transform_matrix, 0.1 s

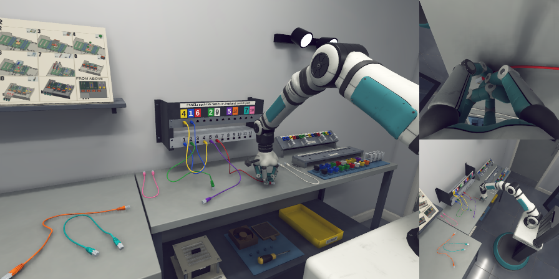R 675 -149 867, -10 -9 -99, 65 -76 1, 9, tips 0 -3 136, -14 5 115, 6 13 139, -9 17 140, 21 7 90. Base. Camera -11 447 1308, 87 -40 -27, -41 -91 2
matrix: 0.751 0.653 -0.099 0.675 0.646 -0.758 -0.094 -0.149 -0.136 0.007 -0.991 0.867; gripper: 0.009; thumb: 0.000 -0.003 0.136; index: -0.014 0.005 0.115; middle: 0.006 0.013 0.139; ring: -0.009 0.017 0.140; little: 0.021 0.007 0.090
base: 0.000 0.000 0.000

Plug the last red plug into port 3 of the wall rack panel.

matrix: 0.751 0.653 -0.103 0.674 0.646 -0.758 -0.090 -0.150 -0.137 0.001 -0.991 0.864; gripper: 0.000; thumb: 0.000 0.018 0.115; index: -0.019 0.007 0.107; middle: 0.002 0.001 0.131; ring: -0.006 0.008 0.137; little: 0.020 0.007 0.093
